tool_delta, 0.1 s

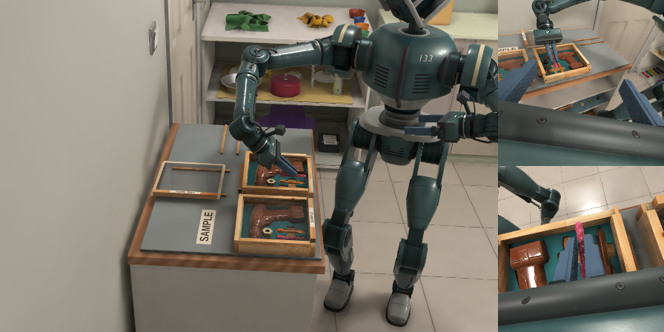R 159 956 1579, 74 67 -4, -5 0 -100, 10. L 482 749 1505, -83 25 50, 53 10 84, 110. Base. Camera 1032, 2 51 86, 100 -3 0

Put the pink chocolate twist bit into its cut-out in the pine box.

R483500514500500500497 L500500500 B500500500
